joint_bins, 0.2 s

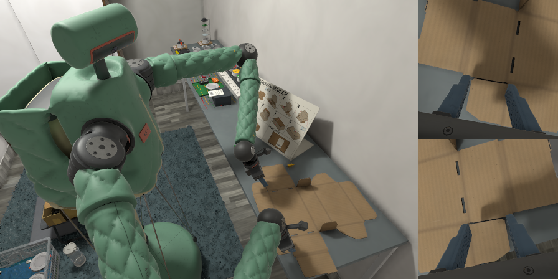R joints 61 61 -88 124 42 -61 -118, 663 -245 47, 43 14 -89, 20 -98 -6, 50. L joints 88 33 -122 126 39 -73 -62, 610 61 47, 45 1 -89, 14 -99 5, 50. Torso joints 740. Base. Camera 424 -737 989, -5 76 -65, 100 2 -5

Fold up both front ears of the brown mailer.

121 134 128 135 105 136 138 115 124 127 124 135 107 116 140 117 128 128 128 128
